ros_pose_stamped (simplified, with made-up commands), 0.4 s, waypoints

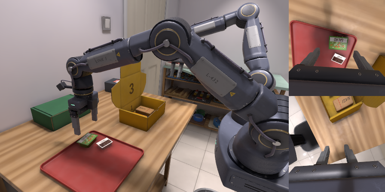R 468 -228 980, 0 27 -96, 94 -34 -9, 41. L 629 307 876, 0 1 -100, 17 -99 0, 94. Base. Camera 190 683 1226, 43 -82 -38, -88 -48 4
right_pose: {position: {x: 0.4682, y: -0.2279, z: 0.9802}, orientation: {x: -0.813, y: -0.566, z: -0.079, w: 0.110}}
right_gripper: {position: 0.0405}
left_pose: {position: {x: 0.6293, y: 0.3065, z: 0.8755}, orientation: {x: -0.996, y: -0.086, z: -0.002, w: 0.002}}
left_gripper: {position: 0.0937}
base: {forward: 0.0000, left: 0.0000, turn_left: 0.000}

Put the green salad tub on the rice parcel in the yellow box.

right_pose: {position: {x: 0.4682, y: -0.2278, z: 0.9803}, orientation: {x: -0.813, y: -0.566, z: -0.079, w: 0.109}}
left_pose: {position: {x: 0.6351, y: 0.3020, z: 0.8111}, orientation: {x: -0.996, y: -0.085, z: 0.000, w: 0.002}}
left_gripper: {position: 0.0890}
base: {forward: 0.0002, left: 0.0000, turn_left: 0.000}
